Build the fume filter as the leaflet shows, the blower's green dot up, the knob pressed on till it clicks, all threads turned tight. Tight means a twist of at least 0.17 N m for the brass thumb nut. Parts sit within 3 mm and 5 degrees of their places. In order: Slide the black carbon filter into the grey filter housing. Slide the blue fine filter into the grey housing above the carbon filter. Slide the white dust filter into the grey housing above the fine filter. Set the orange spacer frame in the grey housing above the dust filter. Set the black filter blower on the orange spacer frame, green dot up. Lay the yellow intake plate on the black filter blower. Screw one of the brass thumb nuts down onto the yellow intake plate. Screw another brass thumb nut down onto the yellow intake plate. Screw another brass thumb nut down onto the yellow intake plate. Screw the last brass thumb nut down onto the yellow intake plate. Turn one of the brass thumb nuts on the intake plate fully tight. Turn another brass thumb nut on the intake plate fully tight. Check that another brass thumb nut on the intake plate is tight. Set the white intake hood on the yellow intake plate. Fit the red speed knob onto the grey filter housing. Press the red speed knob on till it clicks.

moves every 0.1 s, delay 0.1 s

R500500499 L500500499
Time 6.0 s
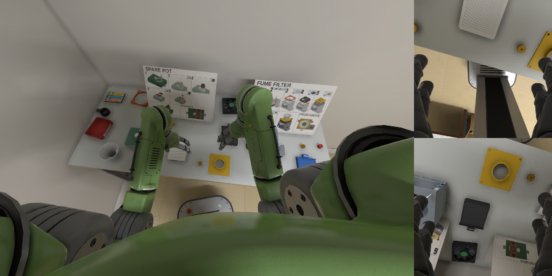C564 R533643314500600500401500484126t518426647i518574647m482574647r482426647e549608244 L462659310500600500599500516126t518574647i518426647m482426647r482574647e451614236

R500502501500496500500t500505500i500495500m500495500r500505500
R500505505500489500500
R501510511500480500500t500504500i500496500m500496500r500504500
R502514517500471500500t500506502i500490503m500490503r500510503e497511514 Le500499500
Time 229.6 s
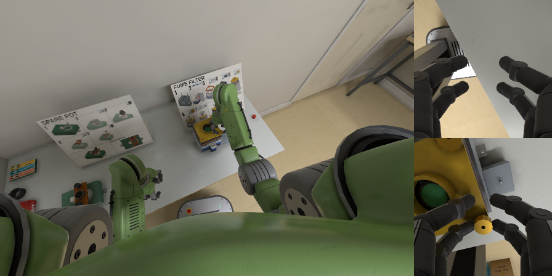C564 R518671345500600500599500512015t518484646i518515647m482518647r482482647e541621272 L446666272500600500502500600037t519526646i518474647m482474647r482526647e454618197

R506498499500531500500t500512495i500482492m500478491r500522491
R507498498500541500500t500509496
R508499497500551500500i500492497
R508499495500557500500t500499501i500501501m500488496r500513496
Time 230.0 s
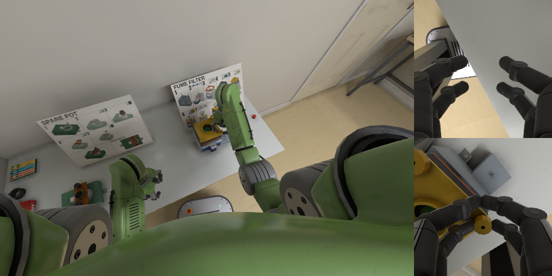C564 R521671345500600500596500472000t518492643i518504642m482517647r482482647e541623272 L446666272500600500502500600037t519526646i518474647m482474647r482526647e454618197

R507499493500559500500t500494502i500508503m500494498r500506498
R506499492500559500500 L500500499
R504499491499559500500t500499500i500502501m500491497r500510497
R502499490499559500500t500507497i500491496m500483493r500518493
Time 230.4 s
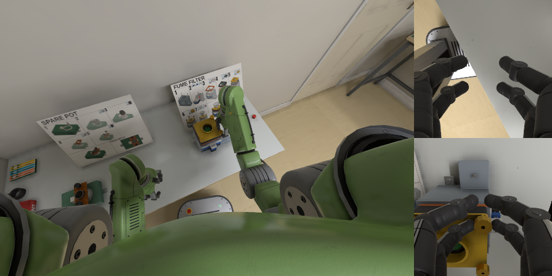C564 R523671342500600500534500406007t518487645i518510645m482518647r482482647e542627270 L446666272500600500502500600037t519526646i518474647m482474647r482526647e454618197

R500499490499559500500t500510495i500486493m500478490r500523490
R498499490500559500500t500508497m500478491
R497499491500559500500t500502499i500496498m500483493r500518493
R495499492500559500500t500495502i500507503m500493498r500507498
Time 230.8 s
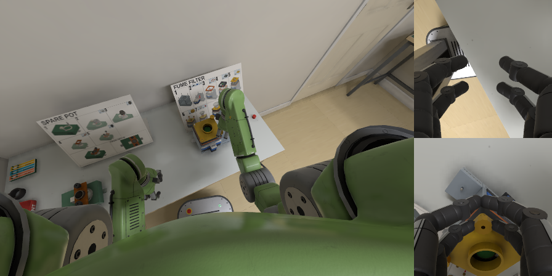C564 R523671338500600500460500408000t518492643i518504642m482517647r482483647e543630267 L446666272500600500502500600037t519526646i518474647m482474647r482526647e454618197

R493499493499559500500t500494502i500508503m500494498r500506498e499501499
R492499495499559500500e498498499
R492499497500559500500t500503499i500496498m500486495r500514495e499499500
R491499499500559500500t500510496i500487494m500479491r500521491e498500502
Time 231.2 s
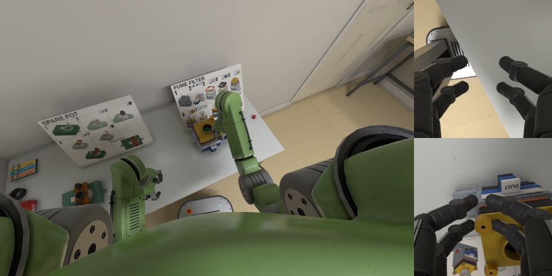C564 R520672336500600500402500480008t518487645i518511645m482518647r482482647e542632266 L446667272500600500502500600037t519526646i518474647m482474647r482526647e454618197

R491499500500560500500t500510496i500486494m500478491r500522491e498500503
R492499502500560501500e497500504
R493499504501559501500t500499501i500501501m500487496r500512496e497501506
R495499504501546500500t500494502i500508503m500494498r500506498e497499505
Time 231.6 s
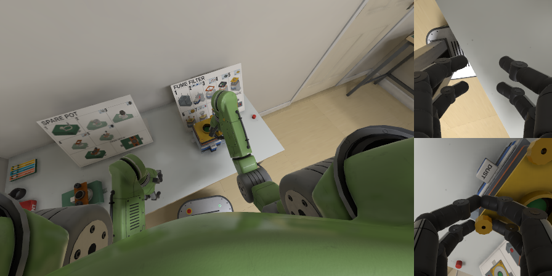C564 R516671337500600500421500561000t518492643i518504642m482518647r482483647e541632267 L446667272500600500502500600037t519526646i518474647m482474647r482526647e454618197

R497499502500524500500
Rt500499501i500502501m500490497r500510497
Rt500506498i500491497m500483493r500517493
Rt500510496i500486494m500478491r500522491
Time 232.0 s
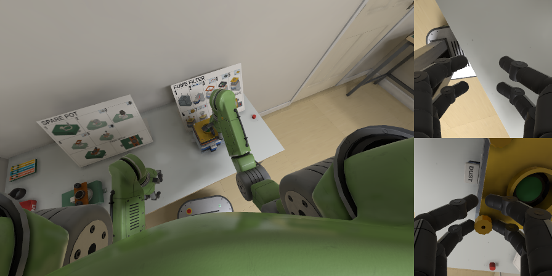C564 R515671338500600500444500583005t518488645i518510644m482518647r482482647e540632269 L446667272500600500502500600037t519526646i518474647m482474647r482526647e454618197

R501499499t500506497i500491496m500480492r500520492
R501499499500498500500t500497500i500503500m500490496r500510496
R502499497500485500500t500488503i500515504m500501499r500499499
R505499495501463500500t500486503i500518504m500505500r500495500
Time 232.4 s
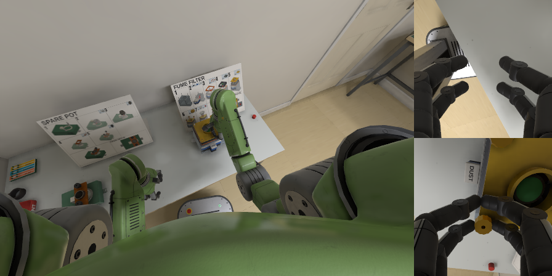C564 R515671338500600500441500581000t518490644i518506643m482518647r482482647e541632269 L446666272500600500502500600037t519526646i518474647m482474647r482526647e454618197

R507499494501447500500m500505500r500495500
R509499495500442500500m500504500r500496500
R509500497500441500500m500502500r500498500
R509500499500441500500m500500499
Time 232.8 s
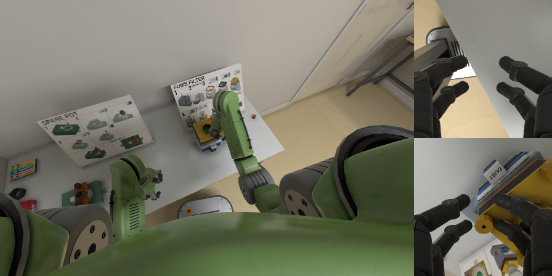C564 R518671336499600500402499520028t518478647i518522646m482523647r482477647e542630266 L446666272500600500502500600037t519526646i518474647m482474647r482526647e454618197

R509500502500441500500m500499500r500501500
R508499503500442499500
R507499504500442500500
R506499506501441500500
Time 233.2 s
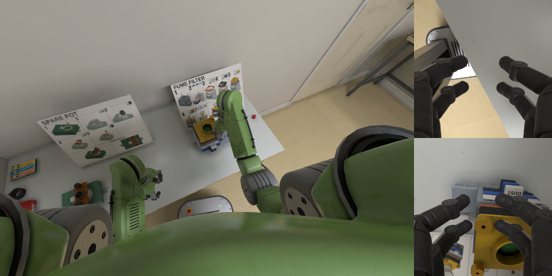C564 R522671337500600499420500440029t518477647i518522646m482522647r482478647e543626265 L446666272500600500502500600037t519526646i518474647m482474647r482526647e454618197

R505500507501441500500
R503500508500442500500
R501499508500442500500
R499499508501441500500
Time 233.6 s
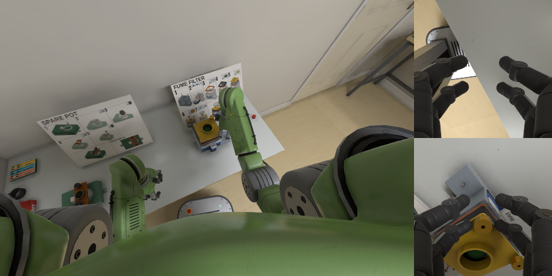C564 R523671340500600499493499400029t518477647i518522646m482522647r482478647e543623267 L446666272500600500502500600037t519526646i518474647m482474647r482526647e454618197

R498499508501441500500
R496500507500441500500
R494499506500441500500e498487505 Le500501500
R493499504501441500500
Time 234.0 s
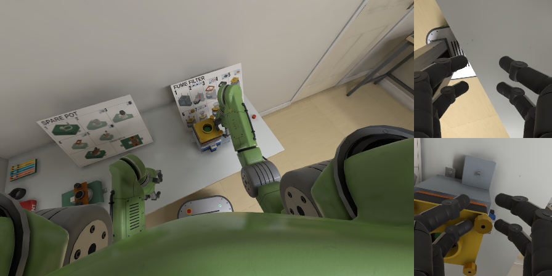C564 R522671343500600499571499429029t518477647i518522646m482522647r482478647e542619270 L446667272500600500502500600037t519526646i518474647m482474647r482526647e454618197

R493499503501442500500
R492500501500442500500
R493499500500454500500
R496500499500476501500
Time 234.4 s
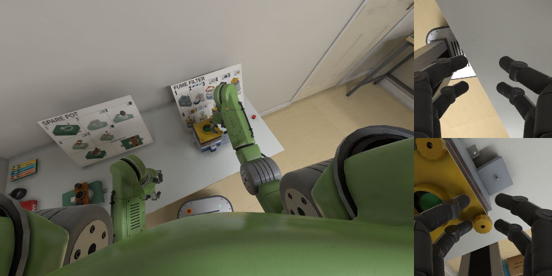C564 R519672345501600500600499504029t518477647i518522646m482522647r482478647e541615271 L446667272500600500502500600037t519526646i518474647m482474647r482526647e454619197

hold
R501499499
hold
R501499500500501500500t500505500i500495500m500495500r500505500
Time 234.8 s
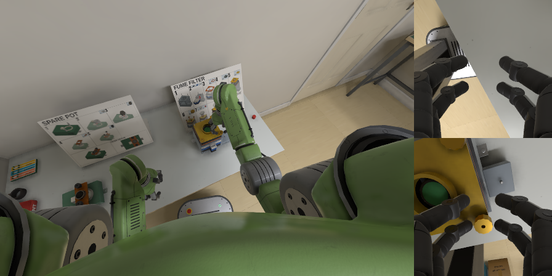C564 R518672345500600500599500517029t518477647i518522646m482522647r482478647e541614271 L446667272500600500502500600037t519526646i518474647m482474647r482526647e454619197

R501500500500502500500i500491500
R501500500500503500500t500505500i500496500m500495500r500505500
Rt500505500i500495500m500495500r500501500
R501500499500502500500t500501500i500499500m500498499r500502499
